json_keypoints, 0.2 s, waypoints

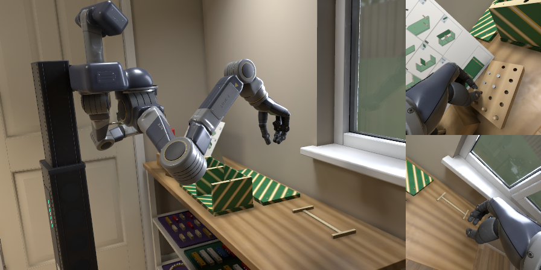R 404 -449 1093, 0 0 -100, 99 -17 0, 14, tips 15 32 125, 23 61 126, 6 61 126, -10 40 66, -22 39 60. L 543 389 827, 0 0 -100, -87 50 0, 0, tips 15 -38 124, 16 -56 126, 6 -45 62, -10 -42 56, -22 -41 51. Base. Camera -341 -1223 1330, 53 83 -20, 83 -55 -6
{"right": {"points": [403.9, -449.1, 1213.0, 387.0, -445.7, 1093.0, 420.6, -451.5, 1092.9], "thumb": [15.0, 32.1, 124.5], "index": [23.3, 61.3, 125.5], "middle": [6.1, 61.4, 125.6], "ring": [-9.9, 40.3, 66.0], "little": [-21.6, 38.9, 59.6]}, "left": {"points": [542.8, 389.0, 946.6, 534.7, 394.1, 826.6, 552.0, 384.1, 826.6], "thumb": [14.9, -38.2, 124.1], "index": [16.0, -55.9, 125.5], "middle": [6.5, -45.2, 62.3], "ring": [-10.0, -42.2, 56.3], "little": [-21.8, -41.3, 51.3]}, "base": [0.0, 0.0, 0.000]}

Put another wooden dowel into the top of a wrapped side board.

{"right": {"points": [403.6, -449.1, 1213.0, 386.5, -445.7, 1093.0, 420.6, -451.6, 1093.0], "thumb": [14.7, 32.2, 124.8], "middle": [6.1, 61.5, 125.6], "ring": [-10.0, 40.3, 65.9], "little": [-21.0, 39.0, 59.0]}, "left": {"points": [544.3, 363.4, 980.0, 534.5, 367.0, 860.0, 551.9, 357.2, 859.9], "thumb": [16.0, -49.3, 120.1], "index": [18.2, -45.1, 121.8], "middle": [6.5, -45.2, 62.2], "ring": [-10.5, -41.7, 56.8], "little": [-21.4, -41.4, 51.4]}, "base": [0.1, 0.1, 0.000]}
